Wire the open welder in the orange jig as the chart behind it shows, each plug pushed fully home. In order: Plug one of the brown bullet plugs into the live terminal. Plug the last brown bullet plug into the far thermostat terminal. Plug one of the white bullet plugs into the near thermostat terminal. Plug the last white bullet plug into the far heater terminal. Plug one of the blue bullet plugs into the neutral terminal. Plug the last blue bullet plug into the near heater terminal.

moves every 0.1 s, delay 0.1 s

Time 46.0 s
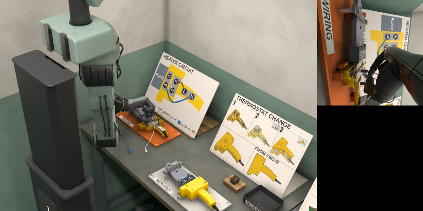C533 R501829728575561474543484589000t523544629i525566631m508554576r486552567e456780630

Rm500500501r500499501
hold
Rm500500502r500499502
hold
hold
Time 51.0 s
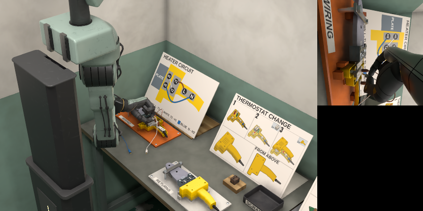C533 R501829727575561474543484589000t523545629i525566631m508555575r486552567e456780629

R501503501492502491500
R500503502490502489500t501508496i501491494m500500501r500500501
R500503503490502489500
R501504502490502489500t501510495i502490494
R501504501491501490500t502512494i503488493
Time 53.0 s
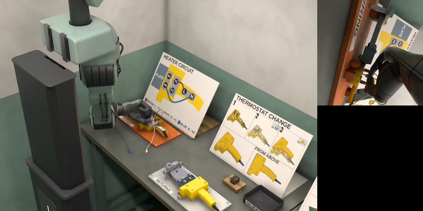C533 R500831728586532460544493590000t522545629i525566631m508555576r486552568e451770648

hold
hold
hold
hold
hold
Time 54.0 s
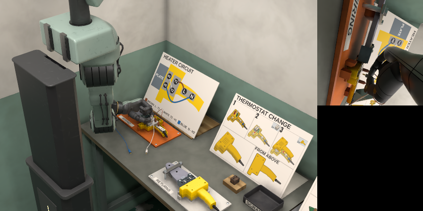C533 R500829728585537461544492589000t523545629i526566631m508555576r486552568e451773644

R502499499504499504500t502509496i500489493
R502500499504500504500
R501500499504500504500t502507497i501492495
R501499499504499504500i502492495
R502499498504499505500m500500501
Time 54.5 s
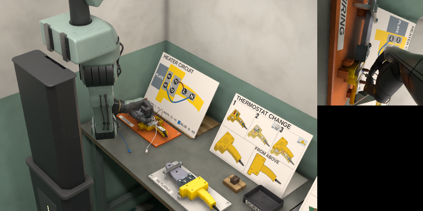C533 R501829727582545465544490589000t523545629i525566631m508555575r486552567e453776638

R502499498504499505500
R501499499504499504500
R501499499504500504500
R502500498504500504500
R502500499504499504500
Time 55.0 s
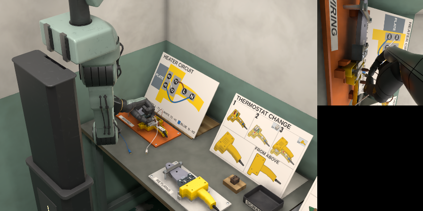C533 R501829727578555470544487589000t524545629i526566631m508555576r486552567e455779632

R502499499504499504500
hold
R500500500501500501500
hold
hold
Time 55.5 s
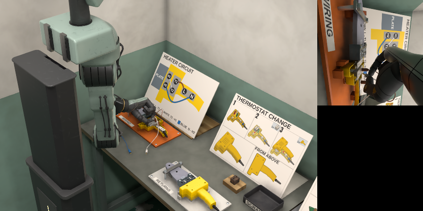C533 R502829727575561474544484589000t524545629i526566631m508555576r486552567e456780629

R499501501495500496500
R498502502490501493500
R498503503488501492500t501508496i501491494r500500501
R498503503488501491500
R498503502488501492500i501492495
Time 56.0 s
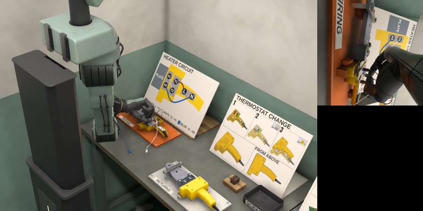C533 R501830727580548465543493590000t523545629i525566631m508555576r486552567e454777635

R498503501489501493500t502509495i502491494
R499503501493501495500t502508496i502491495r500500499
R499502500i501492495
R499502500
R498501500i502492495
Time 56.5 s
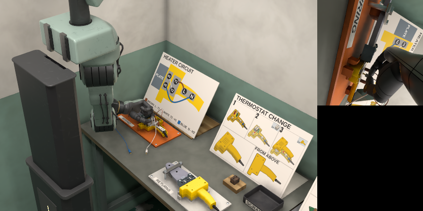C533 R501830728584535458544500590000t523544629i525566631m508555576r486552567e452772645

R497501499t501508496r500500501
R498501500
R498502500
Rt502510495i502489493
Rt502511495i502487492
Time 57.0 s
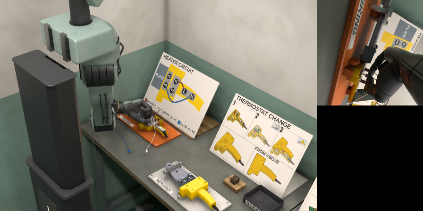C533 R500831728584536458544500590000t523545629i525566631m508555576r486552568e451772646

R501502500t502513494i502486491
R501504501t502514493i502484489
Rt503516491i502482487
R499503500i503483488
hold
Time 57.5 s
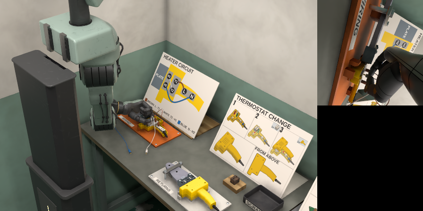C533 R500831728584536458545500590000t522545629i525566631m508555576r486552568e451771647

hold
Rt504517490i504482487
R500503501t504518489i504481486
R500506501t504519489
R500508500
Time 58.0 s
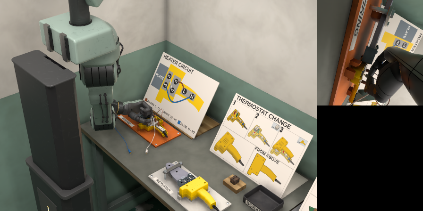C533 R500832728584536458544500590000t522545629i525566631m508555576r486552568e451771647

R500509500
R500510500
hold
hold
Rt505514493i503485490
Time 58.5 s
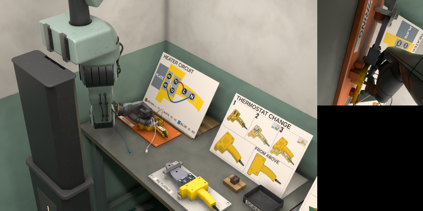C533 R500834728584536459544500590000t521546629i525566631m508555576r486552568e451770649

R500503501t502505498i501494497
R500502501t500499500i501500500
R501501501i500501500
R501500501t500499500
R500497501i500502500
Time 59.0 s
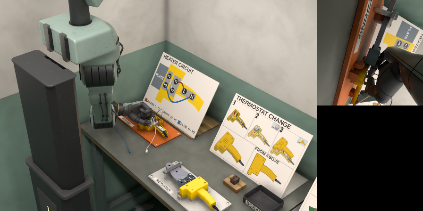C533 R500834728584536459544500590000t520544629i525566631m508555576r486552568e451770648

R496486503500500501500t500497500i500504500
R491475505t501493500i500508499m500499504r500498503
R480473508501498505500i499507500m500498508r500497507
R473478510501496509500t502497500i499504500m500498509r500497508
R481488504498493511500i499501500m499499508r500498507
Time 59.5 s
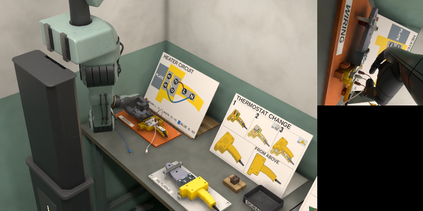C533 R493824731582542461542502591007t521537629i524574631m508553581r486549572e450772645

R494498495495491512500m499500506r500500505
R500502491494489512500
R501501490494488512500r500500502
R501502490495487512500m500500501
R501502491495487512500
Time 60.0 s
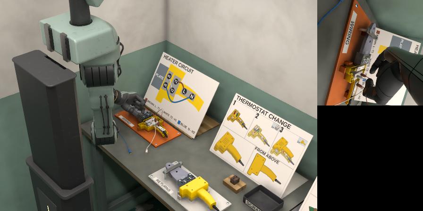C533 R490824729578557472521518596006t522538629i524575631m508552589r486548579e453778632

R501502490494488512500
R501502490494488513500
R502503490494488513500
R502503490494488513500
R502503490495488513500
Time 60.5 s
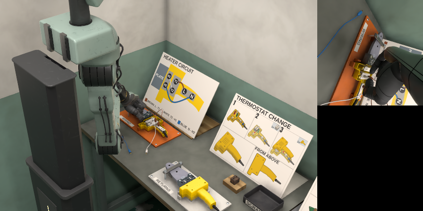C533 R490826724568572483491530595006t522538629i524575631m508552589r486548579e458782622

R503503490496488513500
R504504489495488514500
R504504489495488514500
R503504490494488513500
R503504489493488512500
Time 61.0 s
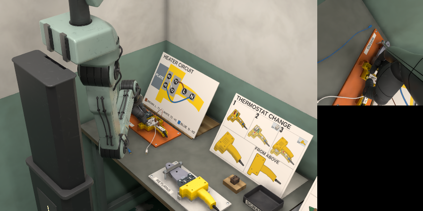C533 R490828719553585490464532588006t522538629i524575631m508552589r486548579e463784617

R504504489493488512500
R504505489492488512500
R504505489491488512500
R503506488491488511500
R503509486492489511500
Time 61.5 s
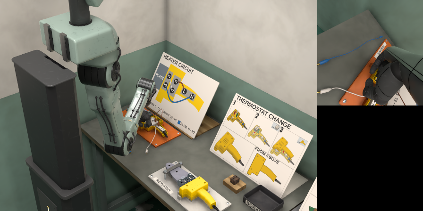C533 R491831712533594488435532569006t522538629i524575631m508552589r486548579e468782621

R504509485493489511500
R504510484494489511500
R503510484494489511500
R503511484493489511500
R503511484493489511500
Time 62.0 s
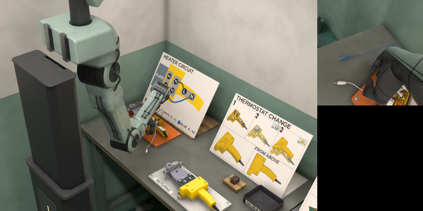C533 R492836704517597482416523549006t522538629i524575631m508552589r486548579e474780625

R503511485494489511500
R503510485494489510500
R503508487495490509500
R502507489496493507500
R501504494497496504500
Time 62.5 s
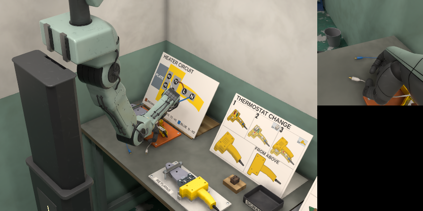C533 R493842695502597474405510529006t522538629i524575631m508552589r486548579e480777631

hold
R500499500500500500500
hold
R500500499
R501502494497502501500
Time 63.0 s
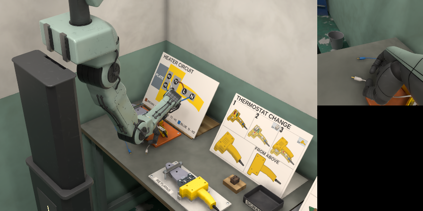C533 R493842694501596473404508526006t522538629i524575631m508552589r486548579e482776632

R502505488494505502500
R502508485493506502500
R502510486493505502500
R501511491495503501500
R501511497
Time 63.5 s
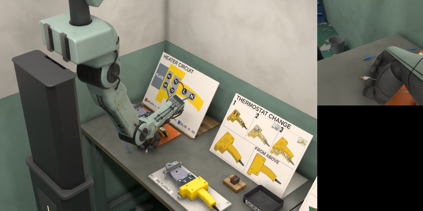C533 R494846687495593463406508533006t522538629i524575631m508552589r486548579e483776631

R500507500
R500502500500500500500
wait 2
Rt500501500i500499501
Rt500504500i500496501
hold
